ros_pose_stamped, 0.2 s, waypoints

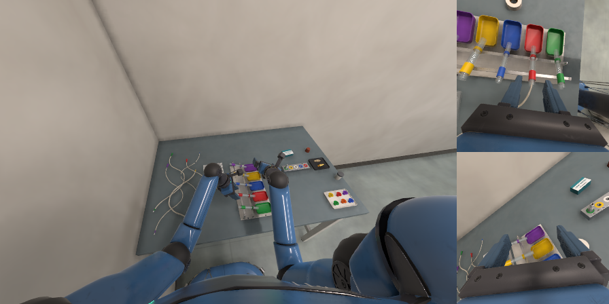R 568 -280 1001, 81 -11 -58, -32 -91 -28, 94. L 463 -113 923, -6 -46 -88, -100 7 3, 44. Base. Camera 108 -13 1650, 66 -11 -74, -16 -99 0
right_pose: {position: {x: 0.5679, y: -0.2804, z: 1.0015}, orientation: {x: -0.863, y: 0.210, z: -0.458, w: 0.049}}
right_gripper: {position: 0.0940}
left_pose: {position: {x: 0.4631, y: -0.1127, z: 0.9234}, orientation: {x: 0.666, y: -0.706, z: 0.152, w: 0.187}}
left_gripper: {position: 0.0437}
base: {forward: 0.0000, left: 0.0000, turn_left: 0.000}

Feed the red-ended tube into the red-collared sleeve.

left_pose: {position: {x: 0.4673, y: -0.1003, z: 0.9180}, orientation: {x: 0.644, y: -0.708, z: 0.174, w: 0.231}}
base: {forward: 0.0001, left: -0.0001, turn_left: 0.000}
